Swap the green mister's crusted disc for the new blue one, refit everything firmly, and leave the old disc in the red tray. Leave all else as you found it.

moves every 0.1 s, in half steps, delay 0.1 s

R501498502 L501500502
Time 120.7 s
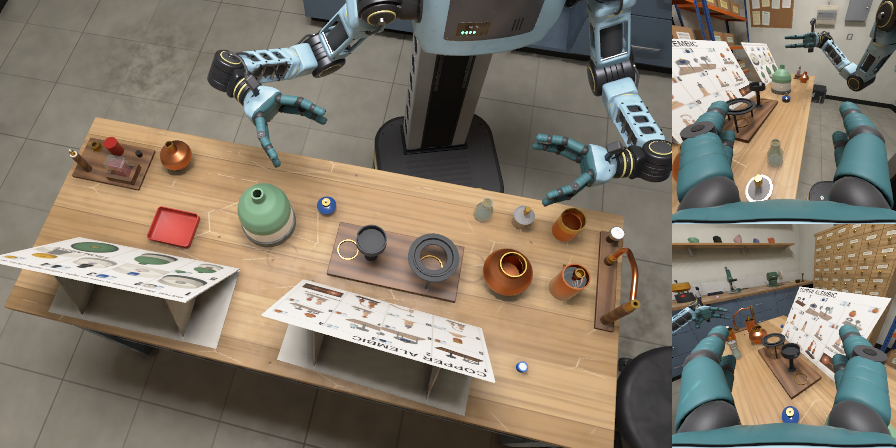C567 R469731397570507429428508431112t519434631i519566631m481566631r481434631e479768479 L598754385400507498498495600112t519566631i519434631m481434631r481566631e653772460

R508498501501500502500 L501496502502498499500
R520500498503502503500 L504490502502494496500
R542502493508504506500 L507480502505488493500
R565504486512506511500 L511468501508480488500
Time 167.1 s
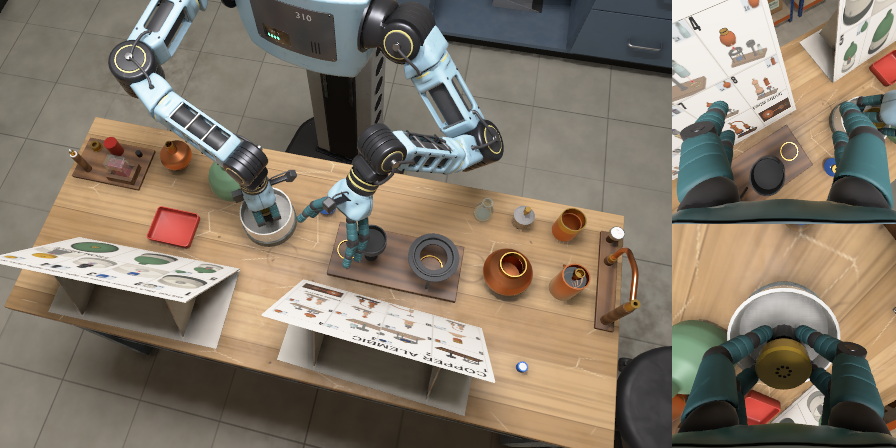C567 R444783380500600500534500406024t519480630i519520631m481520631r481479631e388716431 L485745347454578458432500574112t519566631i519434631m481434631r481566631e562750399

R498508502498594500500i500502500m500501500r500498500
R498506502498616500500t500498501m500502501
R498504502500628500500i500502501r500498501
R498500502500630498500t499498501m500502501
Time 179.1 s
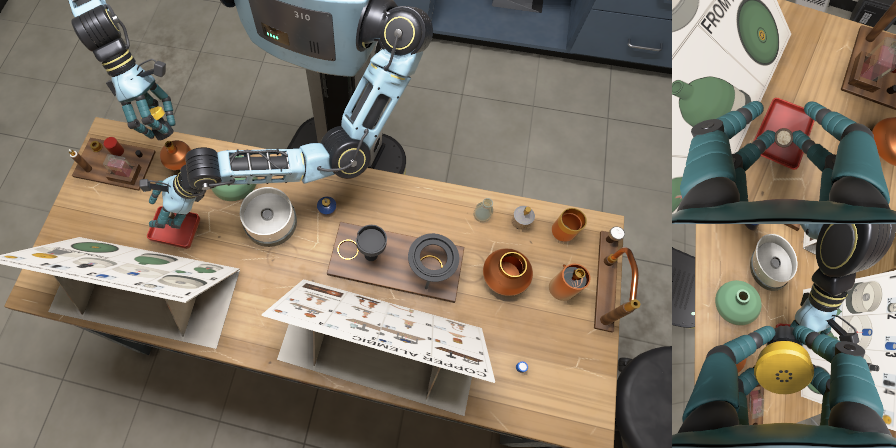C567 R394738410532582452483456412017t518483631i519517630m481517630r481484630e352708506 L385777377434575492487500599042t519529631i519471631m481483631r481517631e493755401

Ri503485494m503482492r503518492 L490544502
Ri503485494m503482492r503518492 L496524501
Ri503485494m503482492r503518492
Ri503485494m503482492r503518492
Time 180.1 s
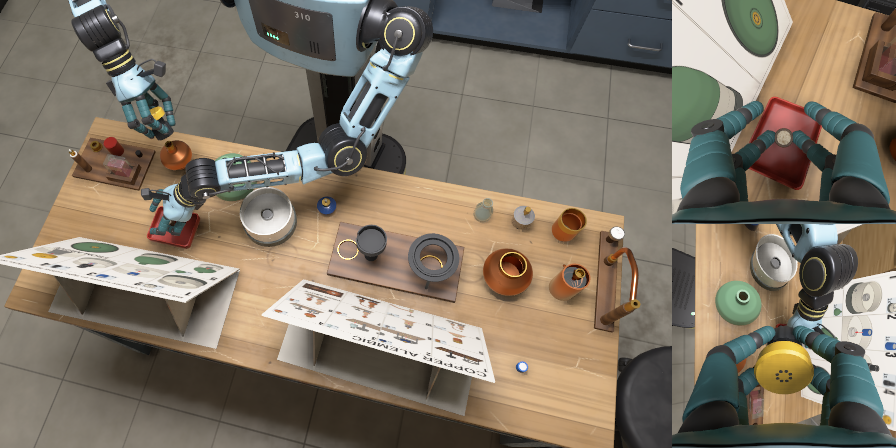C567 R394738410532582452483456412017t518483631i519517630m481517630r481484630e352708506 L382786376434575491486500599042t519529631i519471631m481483631r481517631e491755403

Ri503485494m503482492r503518492 L504536501
Ri503485494m503482492r503518492 L504538501
Ri503485494m503482493r503518492 L504532501
Ri503485494m503482493r503518492 L502520502
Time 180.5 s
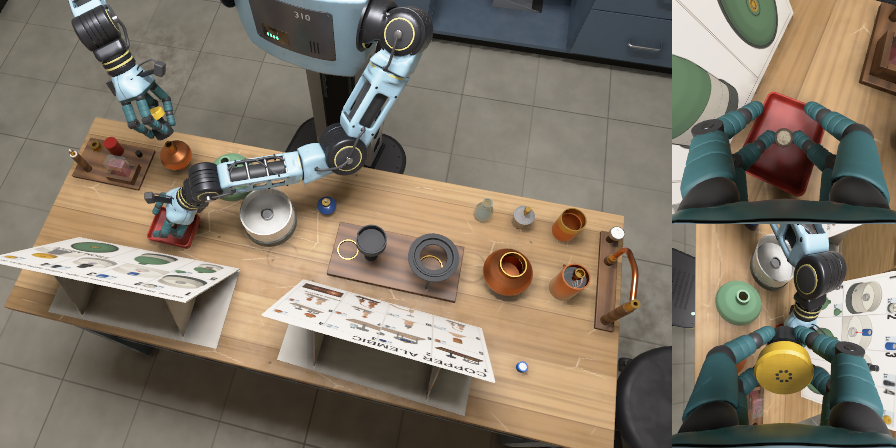C567 R394738410532582452483456412017t518483630i519517630m481517630r481484630e352708506 L382791377434575491486500599042t519529631i519471631m481483631r481517631e492756404

Ri503485494m503482493r503518492
Ri503485494m503482492r503518492
Ri503485494m503482492r503518492 L502500500
Ri503485494m503482492r503518492
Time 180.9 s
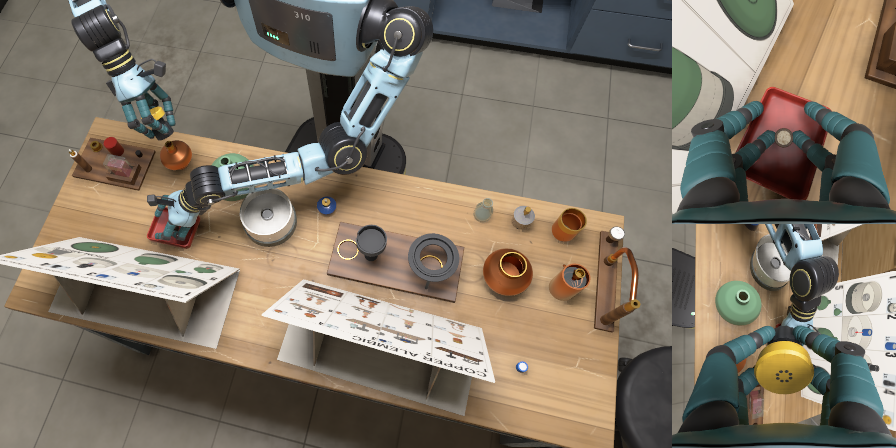C567 R394738410532582452483456412017t518483630i519517630m481517630r481484630e352708506 L382794377434575491486500599042t519529631i519471631m481483631r481517631e492757404

Ri503485494m503482492r503518492
Ri503485494m503482493r503518492
Ri503485494m503482493r503518492 Lm500493500r500507500
Ri503485494m503482493r503518492 Lm500494499r500506499
Ri503485494m503482492r503518492 Lm500495498r500505498
Ri503485494m503482492r503518492 Lm500492499r500508499
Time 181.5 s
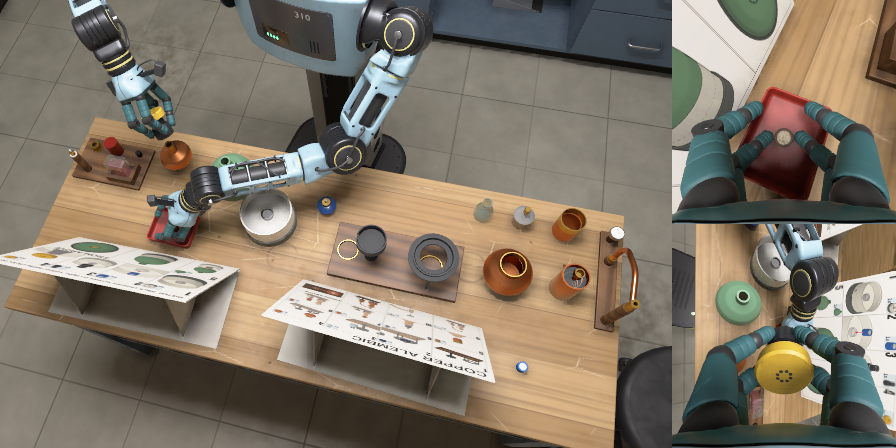C567 R394738410532582452483456412017t518483630i519517630m481517630r481484630e352708506 L382794376434575491486500599042t519529631i519471631m481479630r481521630e492757404

Ri503485494m503482492r503518492 Lm500494501r500506501
Ri503485494m503482493r503518492
Ri503485494m503482493r503518492
Ri503485494m503482493r503518492 Lm500500501r500500501
Ri503485494m503482492r503518492
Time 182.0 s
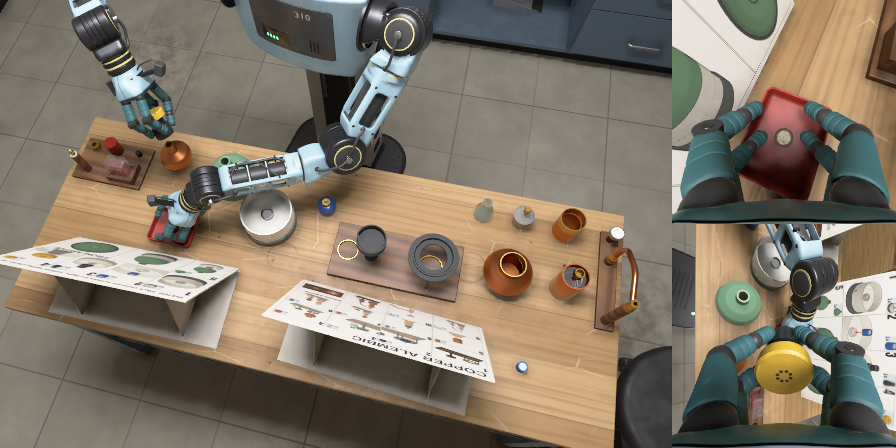C567 R394738410532582452483456412017t518483630i519517630m481517630r481484630e352708506 L382794376434575491486500599042t519529631i519471631m481473631r481527631e492757404

Ri503485494m503482492r503518492
Ri503485494m503482492r503518492
Ri503485494m503482493r503518492
Ri503485494m503482493r503518492
Ri503485494m503482493r503518492
Ri503485494m502482492r502518492
Ri503485494m502482492r502518492 L502492502m500498500r500502500
Ri503485494m502482492r502518492 L502482502
Ri502485494m502482492r502518492 L502460502
Ri502485494m502482492r502518492 L502436502
Ri502485494m502482492r502518492 L502412502
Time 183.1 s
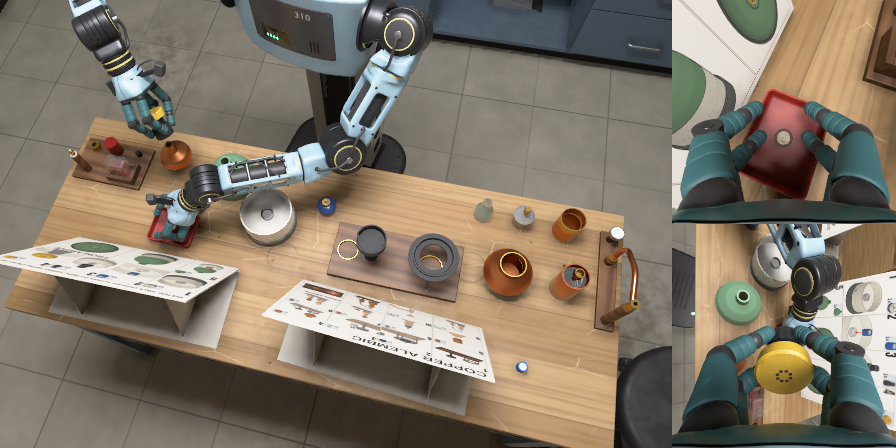C567 R394738410532582452483456412017t518483630i519517630m481517630r481484630e352708506 L382792377434575491486500599042t519529631i519471631m481472631r481528631e492756404

Ri502485494m502482493r502518492 L502390502
Ri502485494m502482493r502518492 L502376500e485464474
Ri502485494m502482492r502518492 L504368499e483456470
Ri502485494m502482492r502518492 L512374498500498500500e485458470
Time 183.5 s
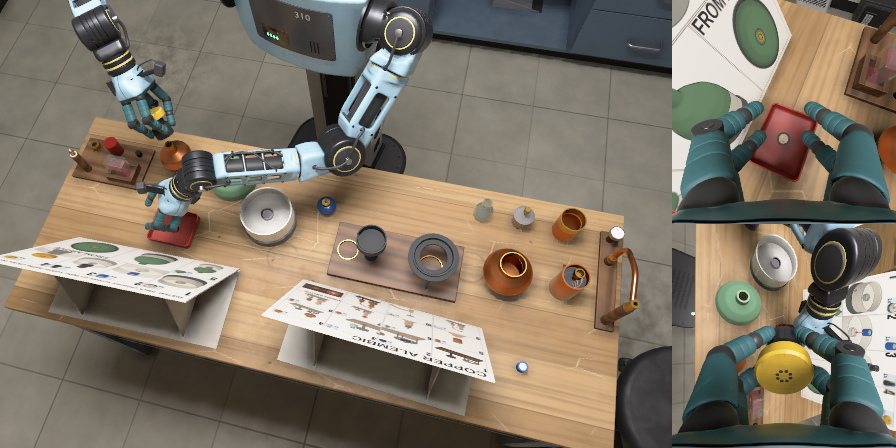C567 R394738410532582452483456412017t518483630i519517630m481517630r481484630e352708506 L382776377434574491486500599042t519529631i519471631m481472631r481529631e490753401

Ri502485494m502482492r502518492 L525386492500494500500
Ri502485494m502482492r502518492 L548408482500488500500
Ri502485495m502482493r502518493 L574434471500484500500
Ri502485495m502482493r502518493 L599460459500478500500
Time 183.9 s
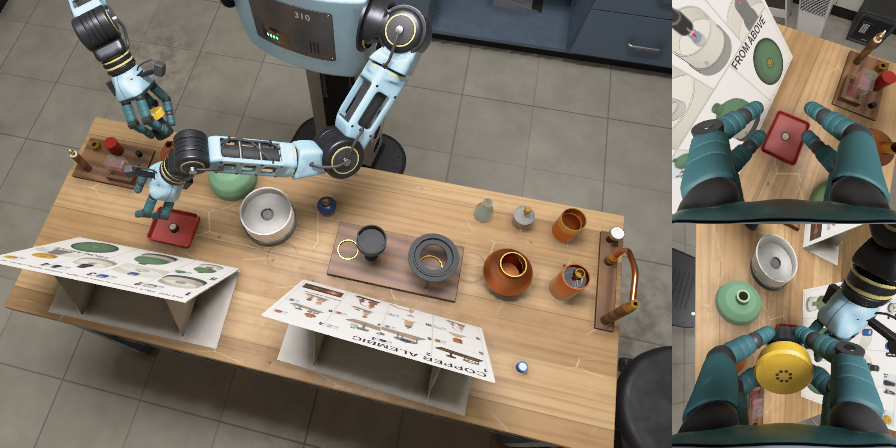C567 R394738410532582452483456412017t518483630i519517630m481517630r481484630e352708506 L385757375434574489483500599042t519529631i519471631m481471631r481529631e490748396

Ri502485494m502482492r502518492 L618480452500472500500
Ri502485494m502482493r502518492 L631490445500468500500
Ri502484494m502482493r502518492 L636498442500468500500e593532486
Ri502484494m502482493r502518493 L638500442500468498500e595528488
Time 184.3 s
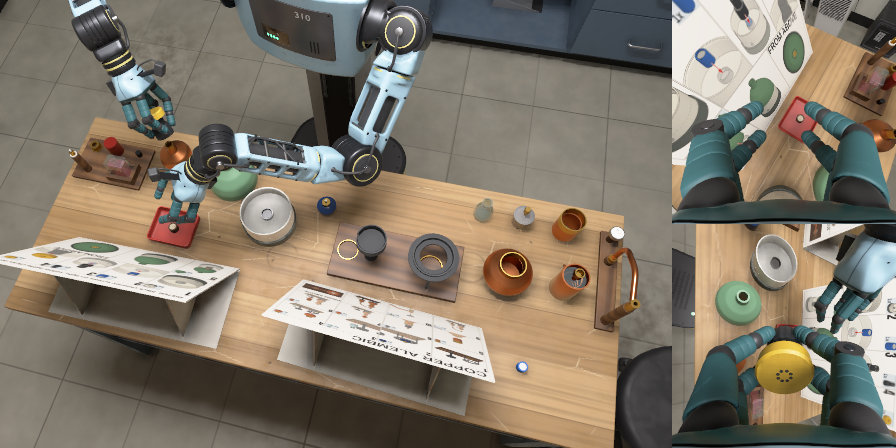C567 R394738410532582452483456412017t518483630i519517630m481517630r481484630e352708506 L402752368436574480470500595042t519529631i519471631m481471631r481529631e500752393

Ri502484494m502482493r502518493 L638502442500468498500e596522492
Ri502485494m502482493r502518493 L640502442502466498500
Ri502485494m502482493r502518492 L640502440502466498500
Ri502485494m502482493r502518492 L640502440500466498500
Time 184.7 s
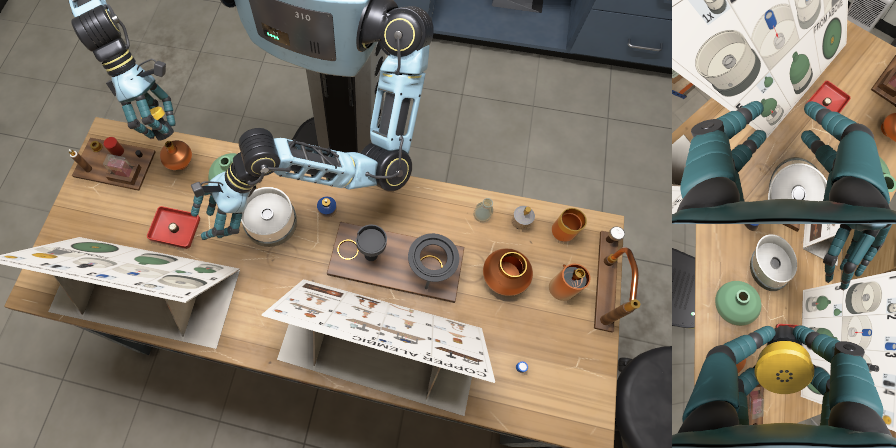C567 R394738410532582452483456412017t518483630i519517630m481517630r481484631e352708507 L424752358440574469454500589042t519529631i519471631m481471631r481529631e516757392

Ri502484494m502482493r502518492 L640500440500468498500
Ri502484494m502482493r502518492 L640500442500468498500
Ri502484494m502482493r502518492 L638500442500466498500
Ri502484494m502482493r502518492 L638500442500466498500e586498518
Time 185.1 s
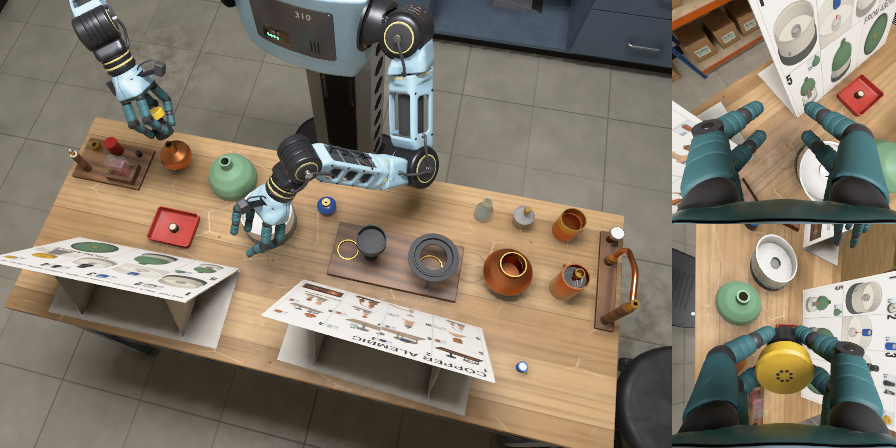C567 R394738410532582452483456412017t518483630i519517630m481517630r481484631e352708507 L446752349447574459439500579042t519529631i519471631m481471631r481529631e531759394

Rt500511496i502484494m502482493r502518492 L638502442500466498500e584494518
Ri502484494m502482493r502518492 L640502440500466498500
Ri502484494m502482493r502518492 L640500440500466498500
Ri502484494m502482493r502518492 L640500440500466500500
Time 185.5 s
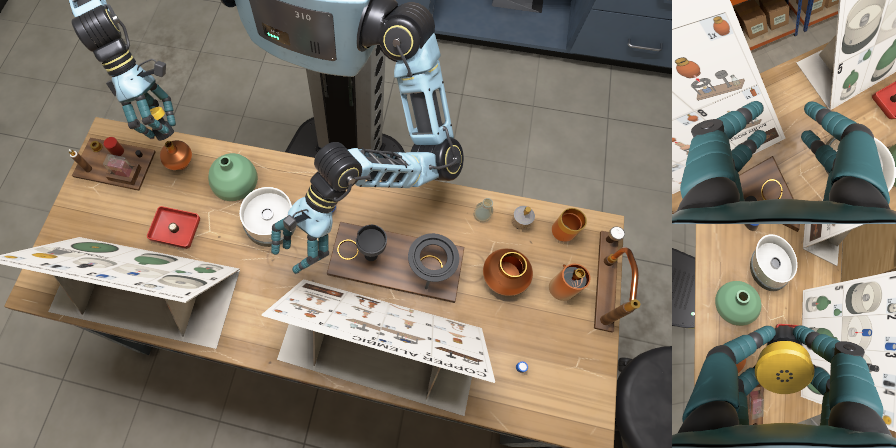C567 R395738410532582452483456412017t519484630i519517630m481517630r481484631e352708507 L471752338457574449424500565042t519529631i519471631m481471631r481529631e547759398

Ri502484494m502482493r502518492 L638500442500466498500
Ri502484494m502482493r502518492 L638500442500466498500
Ri502484494m502482493r502518492 L638500442500466498500
Ri502484494m502482493r502518492 L640500440500466498500
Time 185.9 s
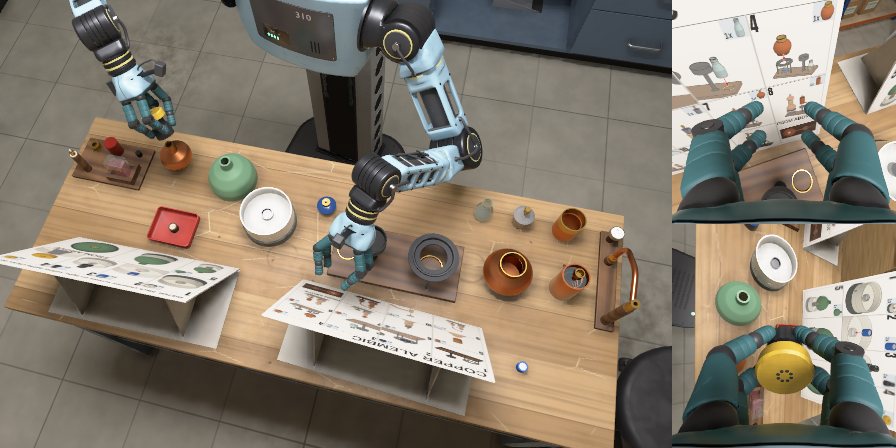C567 R395738410532582452483456412017t519484630i519517630m481517630r481484631e352708506 L490752330465574443414499552042t519529631i519471631m481471631r481529631e554758402

Ri502484494m502482493r502518492 L640502440500466498500e542486519
Ri502484494m502482493r502518492 L640502440500466498500
Ri502484494m502482493r502518492 L638500440500466498500
Ri502484494m502482493r502518492 L638500442500466498500
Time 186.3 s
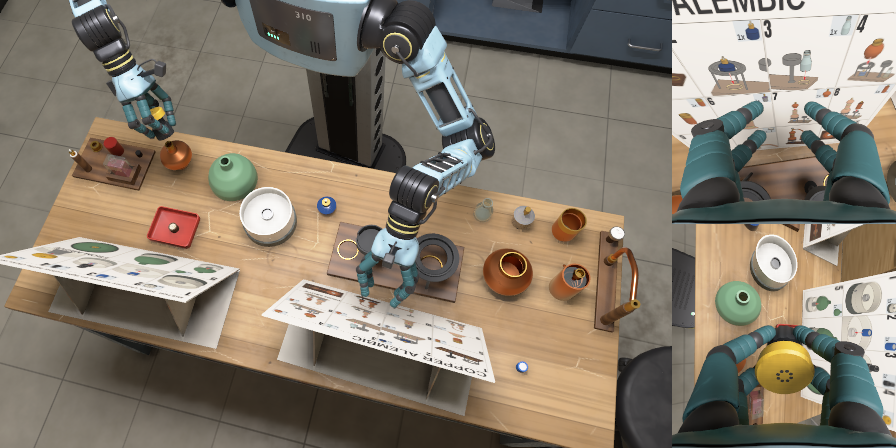C567 R395738410532582452483456412017t519484630i519517630m481517630r481484631e352708506 L513752320476574438407499535042t519529631i519471631m481471631r481529631e561756405

Ri502484494m502482493r502518492 L638500442500466498500
Ri502484494m502482493r502518492 L640500442498466498500
Ri502484494m502482493r502518492 L640500442498466498500e519476493
Ri502484494m502482493r502518492 L640500442500464498500e518472487
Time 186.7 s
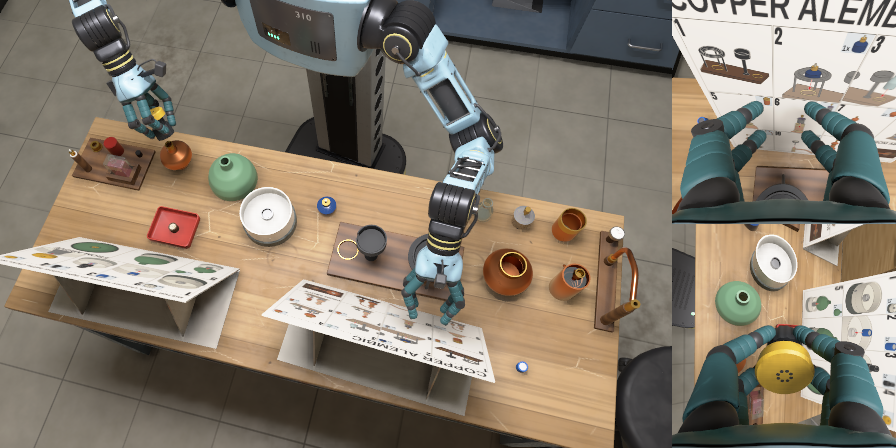C567 R395738410532582452483456412017t519484630i519517630m481517630r481484631e352708506 L535752310487575435402500518042t519529631i519471631m481471631r481529631e564754405

Ri502484494m502482493r502518492 L640500440500466498500e517468481
Ri502484494m502482493r502518492 L638500440500466498500e512466476
Ri502484494m502482493r502518492 L638498442498466498500e509462472
Ri502484494m502482493r502518492 L635502445498466498500
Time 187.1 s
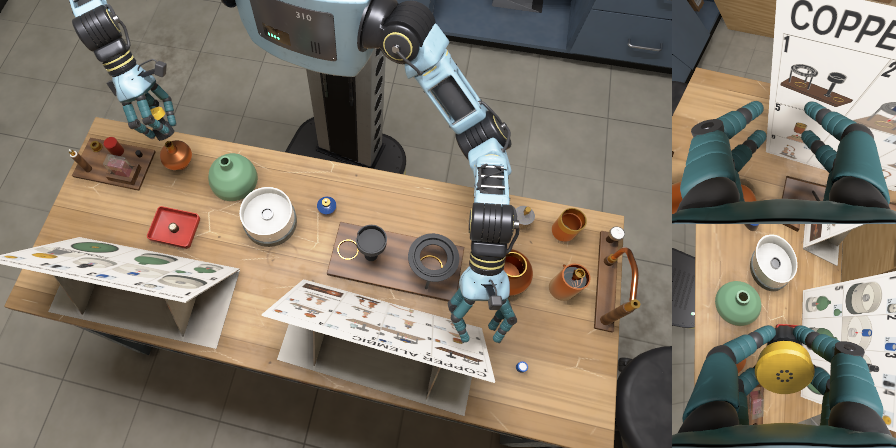C567 R395738410532582452483456412017t519484630i519517630m481517630r481484631e352708506 L557752300500575434400500500042t519529631i519471631m481471631r481529631e567749403

Ri503484494m502482493r502518492 L629508448498468498500
Ri503484494m503482493r503518492 L612520455498472498500
Ri503484494m503482493r503518492 L589538465498478498500
Ri503484494m503482493r503518492 L563560477500484498500
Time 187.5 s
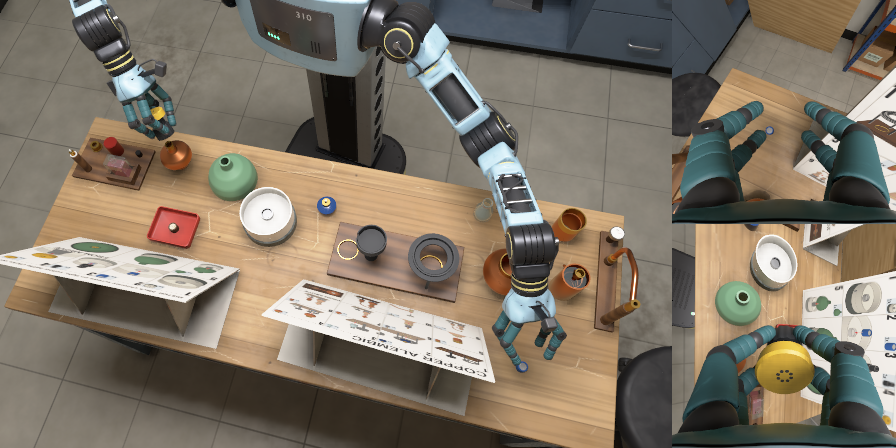C567 R395738410532582452483456412017t519484630i519517630m481517630r481484631e352708506 L577753291511575434401499483042t519529631i519471631m481471631r481529631e567743398

Ri503484494m503482493r503518492 L536580488
Ri503484494m503482493r503518492 L517596495500494498500
Ri503484494m503482493r503518492 L508604501
Ri503484494m503482493r503518492 L502602502
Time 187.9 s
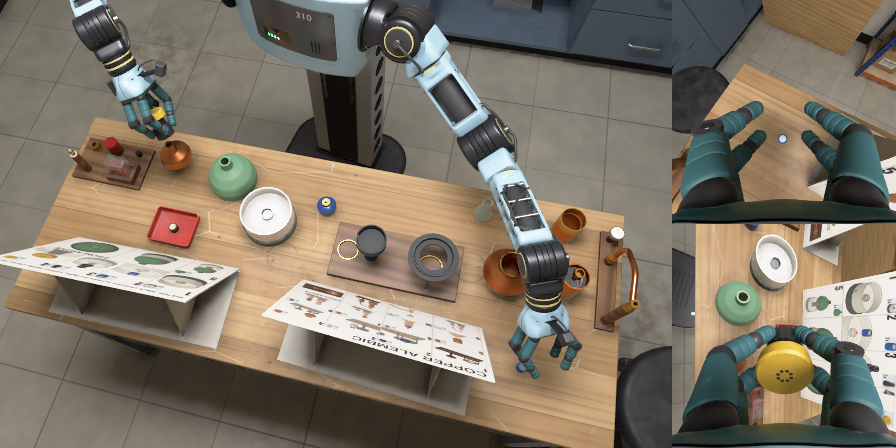C567 R395738410532582452483456412017t519484630i519517630m481517630r481484631e352708506 L585765288515575435403499477042t519529631i519471631m481471631r481529631e565743397

Ri503484494m503482493r503518492 L503594504
Ri503484494m503482493r503518492 L501578504
Rt499511496i503484494m503482493r503518492 L499556504
Ri503484494m503482493r503518492 L499534504
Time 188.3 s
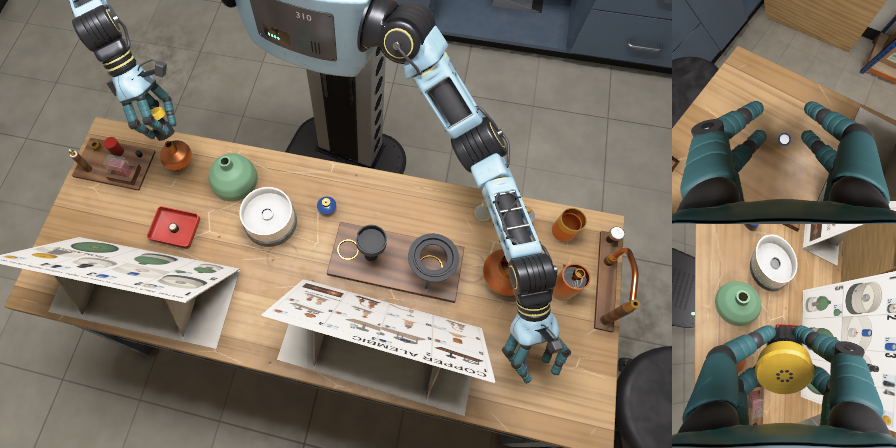C567 R395738410532582452483456412017t519484630i519517630m481517630r481484631e352708506 L586780288516575435403500476042t519529631i519471631m481471631r481529631e563748398

Ri503484494m503482493r503518492 L501518504
Ri503484494m503482493r503518492 L500508502
Ri503484493m503482493r503518492
Ri503484493m503482493r503518492
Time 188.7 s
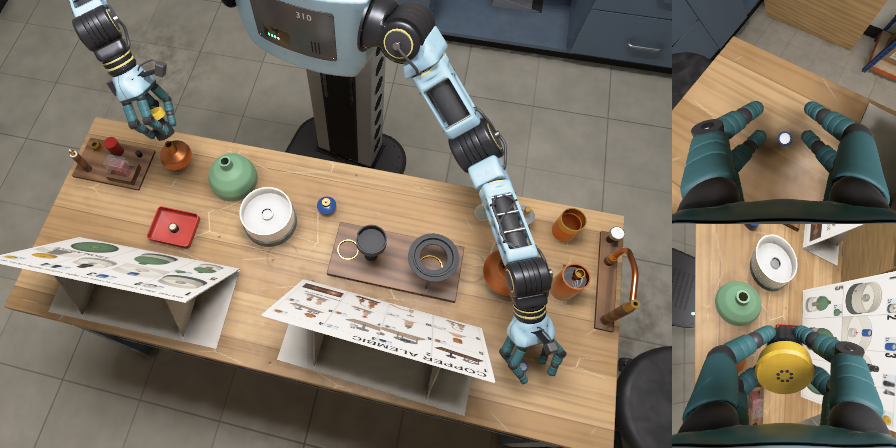C567 R395738410532582452483456412017t519484630i519517630m481517630r481484631e352708506 L586785288516575435403500476042t519529631i519471631m481471631r481529631e562749399

Ri503484493m503482493r503518492
Ri503484494m503482493r503518492
Ri503484494m503482493r503518492
Ri503484494m503482493r503518492
Ri503484494m503482493r503518492 L499496504
Ri503484494m503482493r503518492 Le507498503
Ri503484494m503482493r503518492
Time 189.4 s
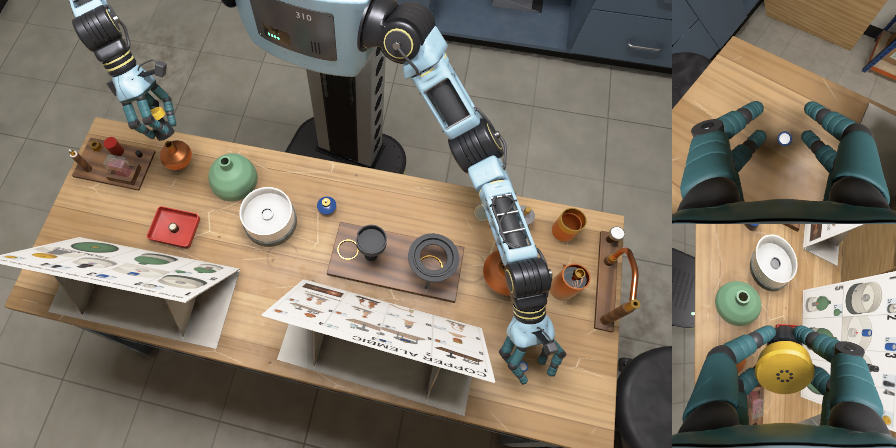C567 R395738410532582452483456412017t519484630i519517630m481517630r481484631e352708506 L586785288516575435403500476042t519529631i519471631m481471631r481529631e562749399

Ri503484493m503482493r503518492 L498498502
Ri503484493m503482493r503518492
Ri503484493m503482493r503518492
Ri503484494m503482493r503518492
Ri503484494m503482493r503518492
Ri503484494m503482493r503518492 L500508502
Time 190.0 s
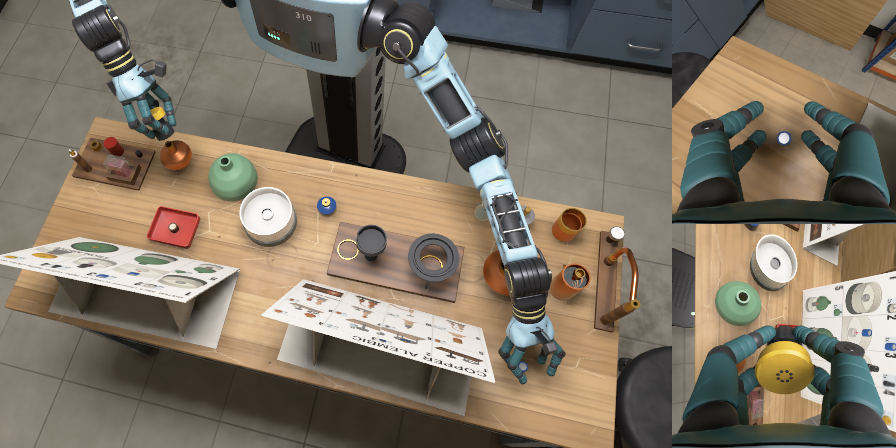C567 R395738410532582452483456412017t519484630i519517630m481517630r481484631e352708506 L586785288516575435403500476042t519529631i519471631m481471631r481529631e563749399

Ri503484494m503482493r503518492 L498520502
Ri503484494m503482493r503518492 L498536500
Ri503484493m503482493r503518492 L498544500
Ri503484493m503482493r503518492 L498544502
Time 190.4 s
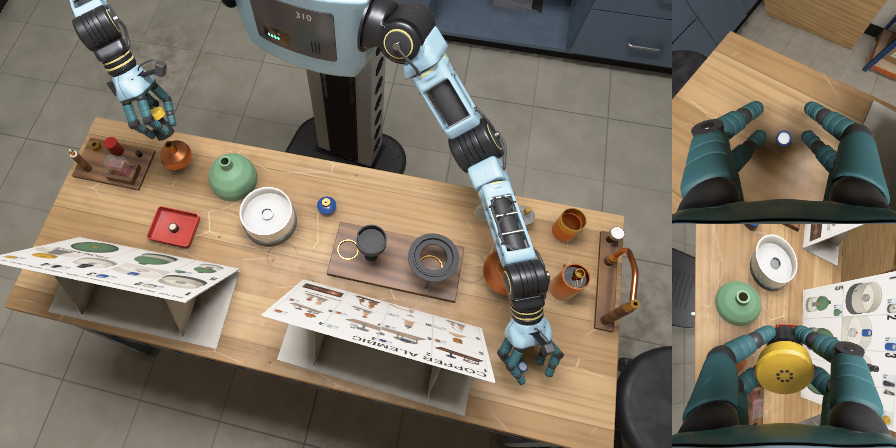C567 R395738410532582452483456412017t519484630i519517630m481517630r481484631e352708506 L585789288516575435403500476042t519529631i519471631m481471631r481529631e562750399

Ri503484493m503482493r503518492 L498536502
Ri503484494m503482493r503518492 L498522502
Ri503484494m503482493r503518492
Ri503484494m503482493r503518492
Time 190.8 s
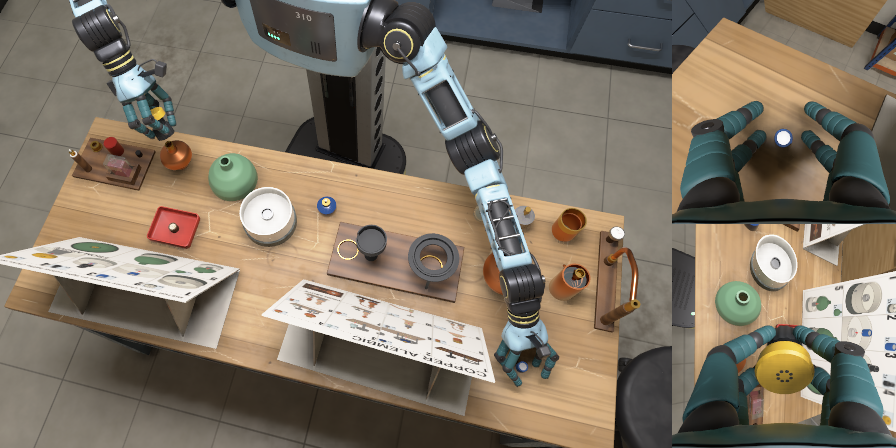C567 R395738410532582452483456412017t519484630i519517630m481517630r481484631e352708506 L585795288516575435403500476042t519529631i519471631m481471631r481529631e560751398

Ri503484494m503482493r503518492
Ri503484494m503482493r503518492
Ri503484493m503482493r503518492
Ri503484493m503482493r503518492 Lm500507500r500493500
Ri503484493m503482493r503518492 Lm500509500r500491500
Ri503484494m503482493r503518492 Lm500511498r500489498
Ri503484494m503482493r503518492 Lm500511498r500489498
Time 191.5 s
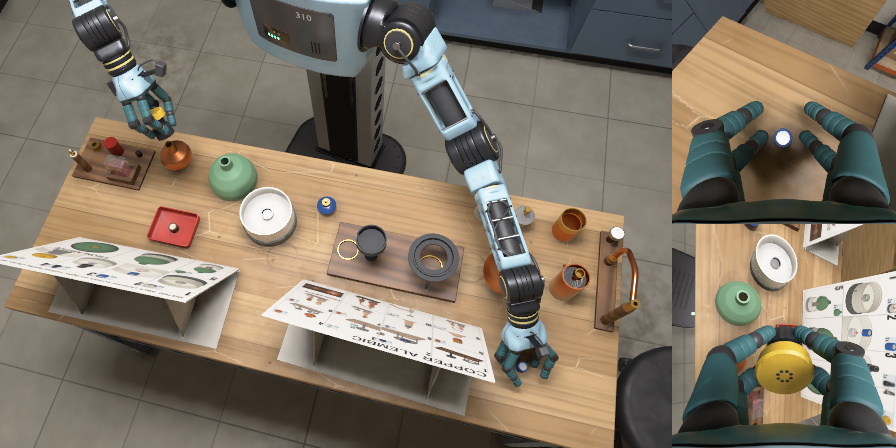C567 R395738410532582452483456412017t519484630i519517630m481517630r481484631e352708506 L585795288516575435403500476042t519529631i519471631m481476631r481524631e560751398

Ri503484494m503482493r503518492 Lm500511498r500489498
Ri503484494m503482493r503518492 Lm500510498r500490498
Ri503484494m503482493r503518492 Lm500511497r500489497
Ri503484493m503482493r503518492 Lm500511496r500489496
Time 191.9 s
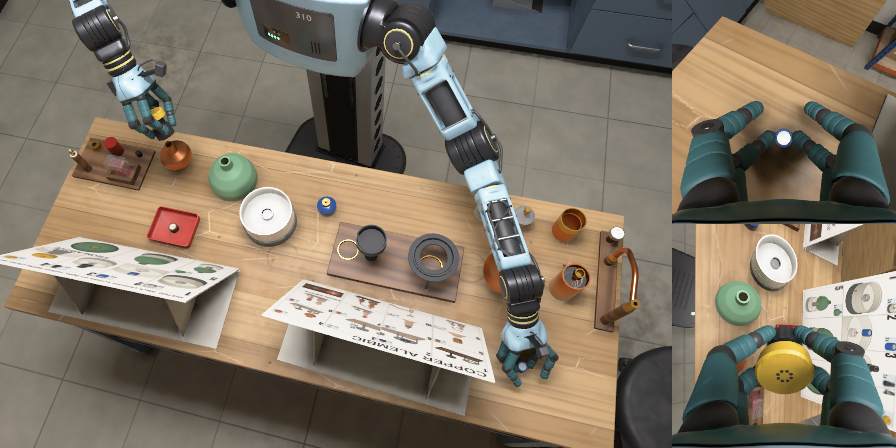C567 R395738410532582452483456412017t519484630i519517630m481517630r481484631e352708506 L585795288516575435403500476042t519529631i519471631m481483630r481517630e560751398

Ri503484493m503482493r503518492
Ri503484493m503482493r503518492
Ri503484494m503482493r503518492
Ri504484494m503482493r503518492
Ri504484494m504482493r503518492
Ri504484494m504482493r504518492
Ri504484493m504482493r504518492
Ri504484493m504482493r504518492
Ri504484493m504482493r504518492 L500488502
Ri504484494m504482493r504518492 L500472502
Ri504484494m504482493r504518492 L500446502
Ri504484494m504482493r504518492 L500422502
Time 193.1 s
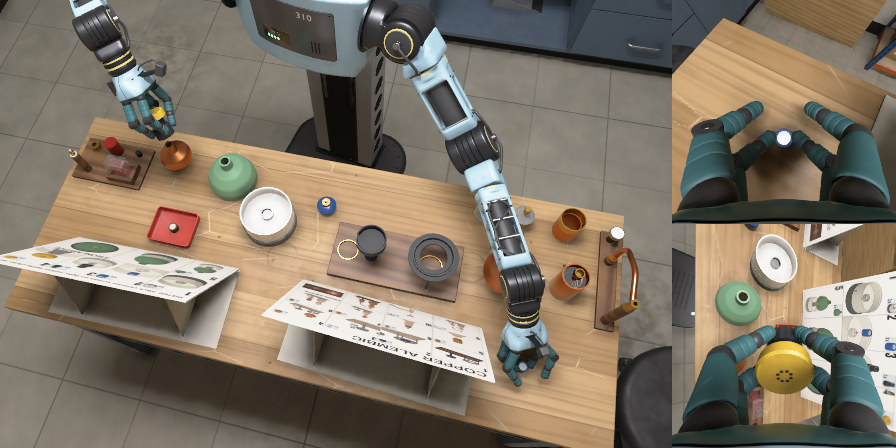C567 R395738410532582452483456412017t519484630i519517630m481517630r481484631e352708506 L585793288516575435403500476042t519529631i519471631m481484630r481517630e561751399

Ri504484494m504482493r504518492 L500396502
Ri504484494m504482493r504518492 L501380504
Ri504484493m504482493r504518492 L495372505500502500500e523466492
Ri504484493m504482493r504518492 L490374510500504500500
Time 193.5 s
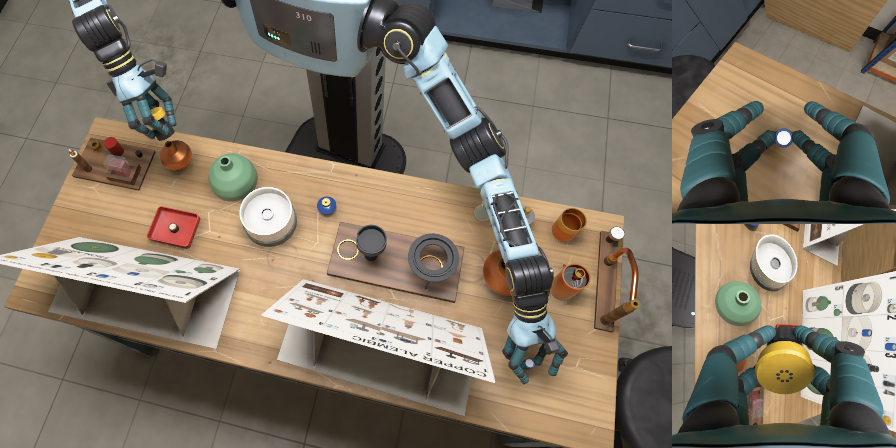C567 R395738410532582452483456412017t519484630i519517630m481517630r481484631e352708506 L585779288516574435403500476042t519529631i519471631m481484630r481517630e563748398

Ri504484493m504482493r504518492 L473392521500510500500
Ri504484494m504482493r504518492 L453414534500516500500
Ri504484494m504482493r504518492 L425442551500526500500
Ri504484494m504482493r504518492 L404466567500534500500
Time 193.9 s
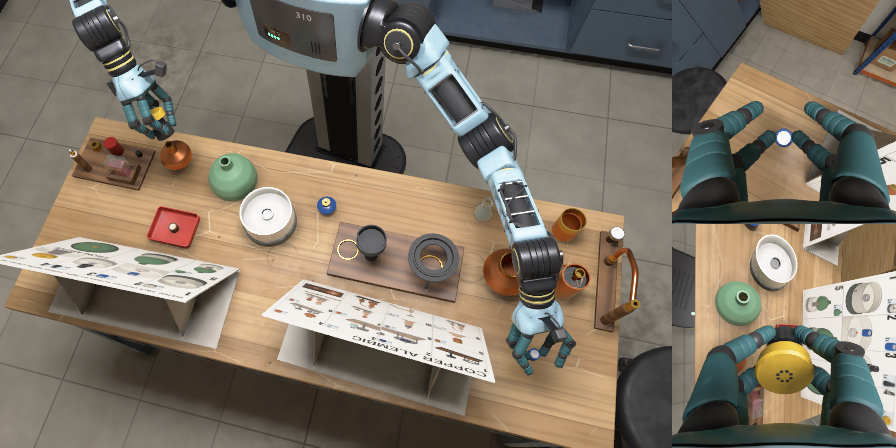C567 R395738410532582452483456412017t519484630i519517630m481517630r481484631e352708506 L582761290514574434402500480042t519529631i519471631m481484630r481517630e567744399

Ri504484494m504482493r504518492 L389484578500540500500
Ri504484494m504482493r504518492 L380494583500544502500e505540554
Ri504484493m504482493r504518492 L376500584502546502500
Ri504484493m504482493r504518492 L374502584502546502500
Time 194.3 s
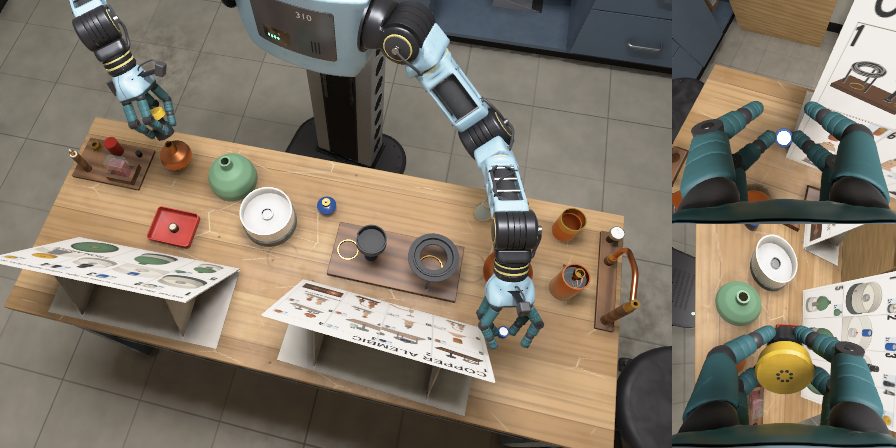C567 R395738410532582452483456412017t519484630i519517630m481517630r481484631e352708506 L565757301501574432400501499042t519529631i519471631m481484630r481517630e568751406

Ri504484493m504482493r504518492 L374502584502546502500
Ri504484494m504482493r504518492 L375500586502546502500
Ri504484494m504482493r504518492 L375500586502546502500
Ri504484494m504482493r504518492 L375500586502546502500e496520527
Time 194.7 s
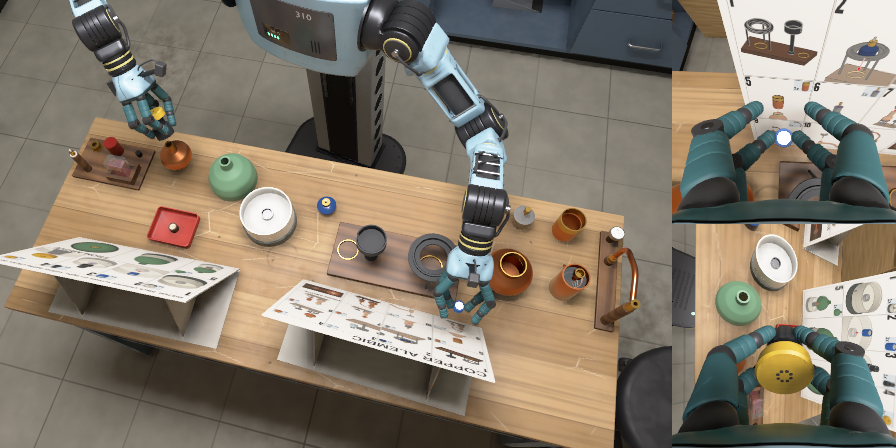C567 R395738410532582452483456412017t519484630i519517630m481517630r481484631e352708506 L544757314485574435403501524042t519529631i519471631m481484630r481517630e568756414

Ri504484494m504482493r504518492 L374500584500548502500e495516521
Ri504484494m504482493r504518492 L374502584500548502500e497512517
Ri504484493m504482493r504518492 L374502584502546502500
Ri504484493m504482493r504518492 L374502584502546502500
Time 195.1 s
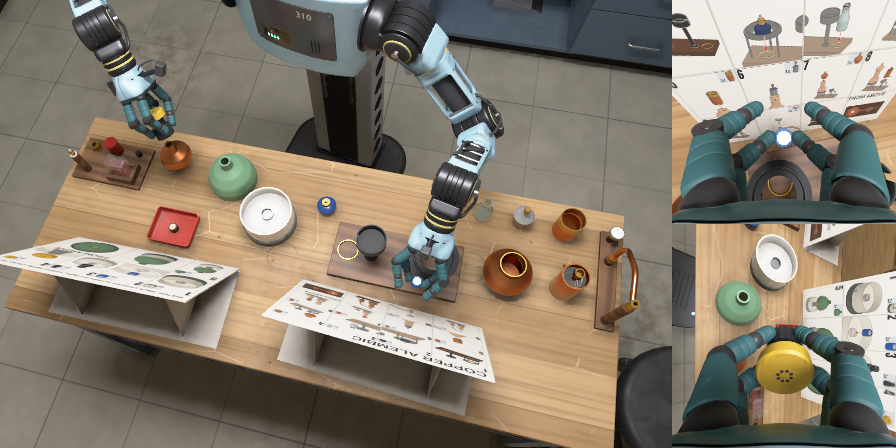C567 R395738410532582452483456412017t519484630i519517630m481517630r481484631e352708506 L524757327469574440412501547042t519529631i519471631m481484630r481517630e567759418

Ri504484493m504482493r504518492 L374500584502546502500
Ri504484494m504482493r504518492 L372498584500548502500
Ri504484494m504482493r504518492 L372498584500548502500
Ri504484494m504482493r504518492 L374500584500546502500
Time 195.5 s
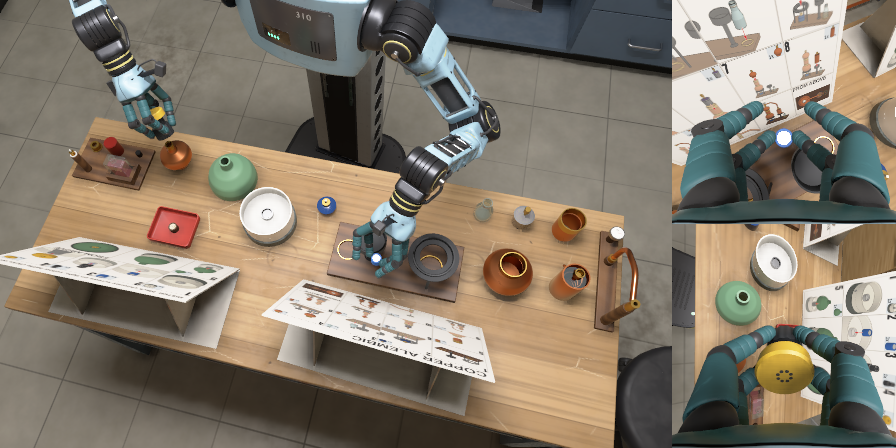C567 R395738410532582452483456412017t519484630i519517630m481517630r481484631e352708506 L503757340456575450426501567042t519529631i519471631m481484630r481517630e565760417

Ri504484494m504482493r504518492 L374500584502546502500
Ri504484494m504482493r504518492 L374500584502546502500
Ri504484493m504482493r504518492 L374500584502546502500
Ri504484493m504482493r504518492 L372498584500548502500
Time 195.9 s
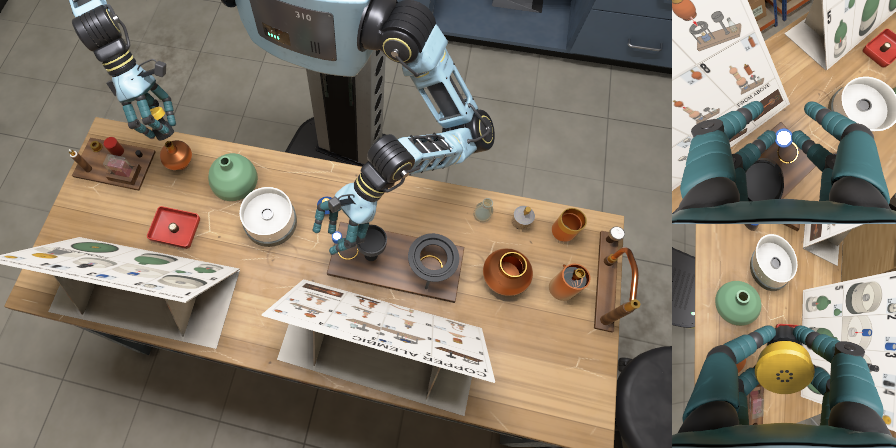C567 R395738410532582452483456412017t519484630i519517630m481517630r481484631e352708506 L482757353445575463445501583042t519529631i519471631m481484630r481517630e561761413

Ri504484493m504482493r504518492 L372498584500548502500
Ri504484494m504482493r504518492 L374498584500546502500
Ri504484494m504482493r504518492 L378502582500544502500
Ri504484494m504482493r504518492 L385506576500542502500
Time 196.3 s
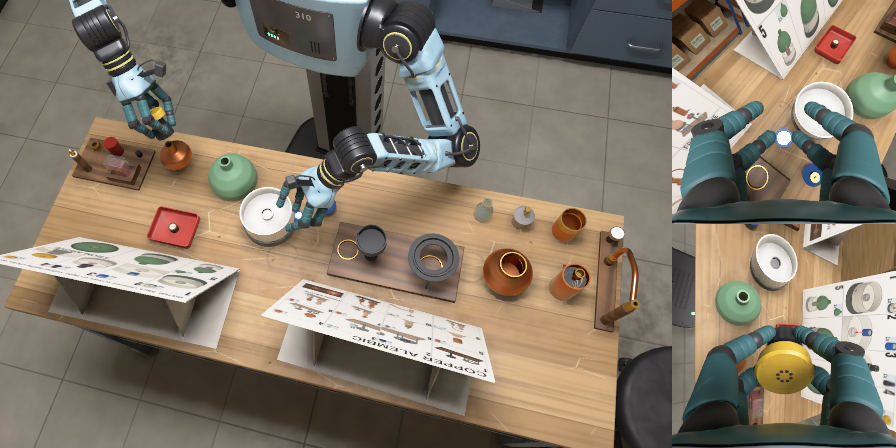C567 R395738410532582452483456412017t519484630i519517630m481517630r481484631e352708506 L462757367438575478467501595042t519529631i519471631m481484630r481517630e551762405

Ri504484494m504482493r504518492 L402518565500536502500
Ri504484494m504482493r504518492 L424532553500530502500
Ri504484493m504482493r504518492 L451550535500520502500
Ri504484493m504482493r504518492 L473566521
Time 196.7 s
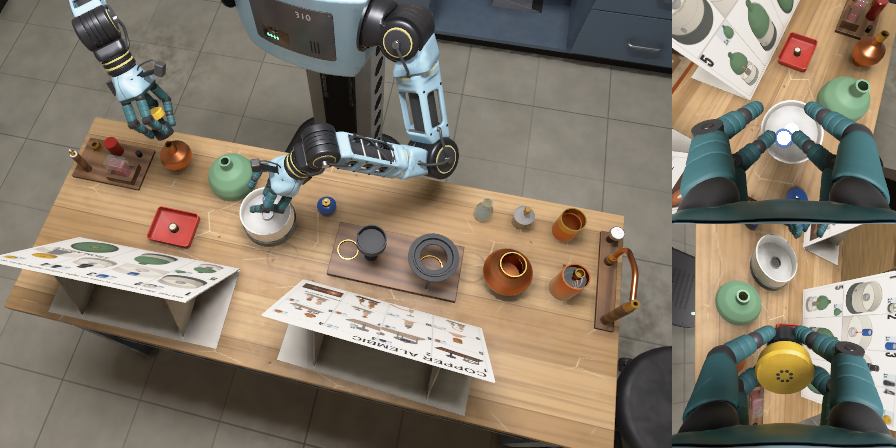C567 R394738410532582452483456412017t519484630i519517630m481517630r481484631e352708506 L445760377435575491487501599042t519529631i519471631m481484630r481517630e540764401

Ri504484493m504482493r504518492 L488572512
Ri504484494m504482493r504518492 L497568505500502502500
Ri504484494m504482493r504518492 L501556504
Ri504484494m504482493r504518492 L502540502
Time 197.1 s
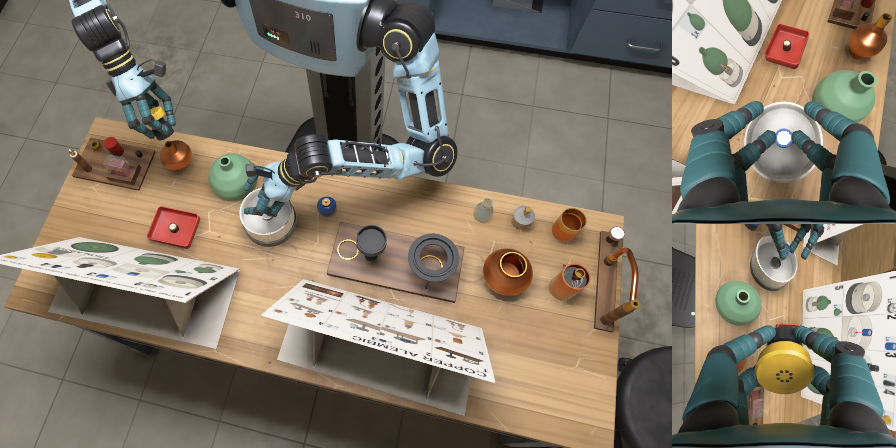C567 R395738410532582452483456412017t519484630i519517630m481517630r481484631e352708506 L441772380434575495492500600042t519529631i519471631m481484630r481517630e542766406

Ri504484494m504482493r504518492 L502524502
Ri504484494m504482493r504518492
Ri504484493m504482493r504518492
Ri504484493m504482493r504518492
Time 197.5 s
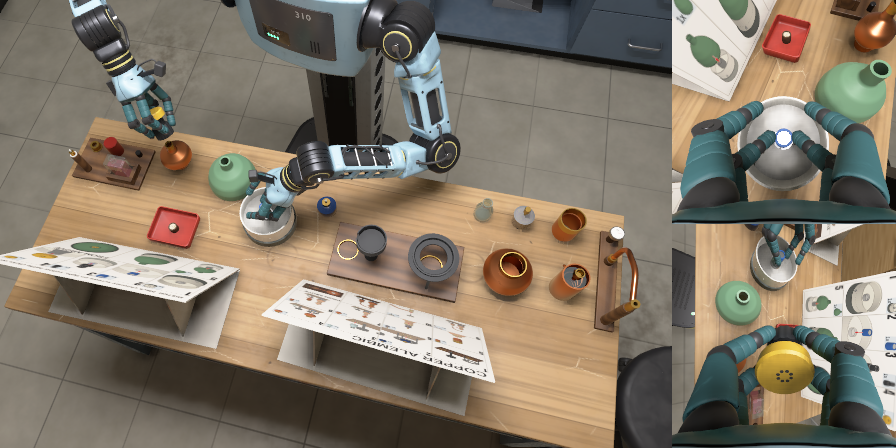C567 R394738410532582452483456412017t519484630i519517630m481517630r481484631e352708506 L441776380433574495492500600042t519529631i519471631m481484630r481517630e543767408

Ri505484493m504482493r504518492
Ri505484494m505482493r504518492
Ri505484494m505482493r504518492
Ri505484494m505482493r505518492
Ri505484494m505482493r505518492
Ri505484493m505482493r505518492
Ri505484493m505482493r505518492 L504500499
Ri505484493m505482493r505518492
Ri505484494m505482493r505518492
Ri505484494m505482493r505518492 L502498502
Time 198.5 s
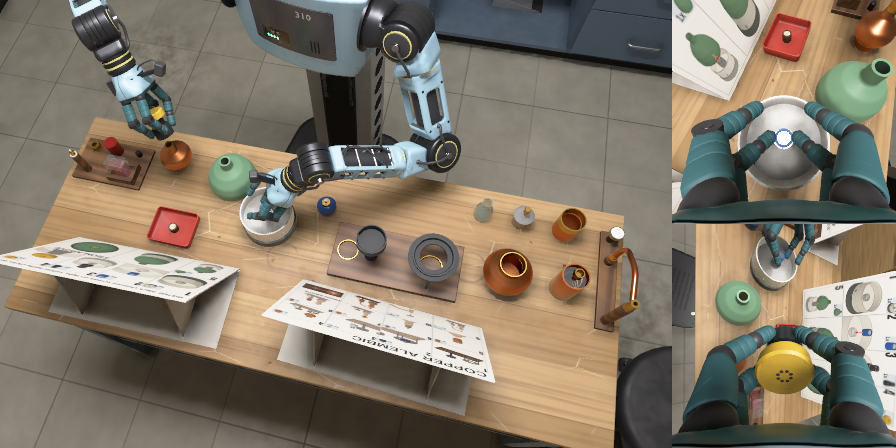C567 R395738410532582452483456412017t519484630i519517630m481517630r481484631e352708506 L442776380433574495492500600042t519529631i519471631m481484630r481517630e543767408

Ri505484494m505482493r505518492
Ri505484494m505482493r505518492
Ri505484493m505482493r505518492 L500502502
Ri505484493m505482493r505518492 L502506502
Ri505484493m505482493r505518492 L502510502
Ri505484494m505482493r505518492 L502512502
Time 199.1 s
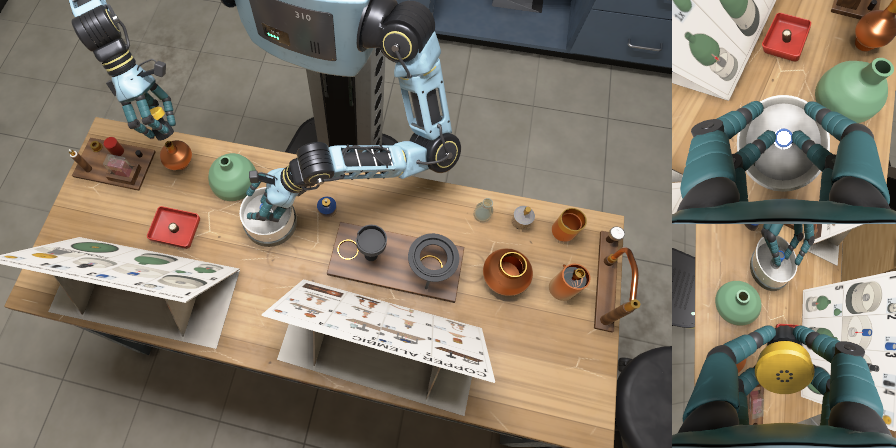C567 R394738410532582452483456412017t519484630i519517630m481517630r481484631e352708506 L442777380433574495492500600042t519529631i519471631m481484630r481517630e543767408

Ri505484494m505482493r505518492 L502512502
Ri505484494m505482493r505518492 L502512502
Ri505484494m505482493r505518492 L502512502
Ri505484493m505482493r505518492 L502510502
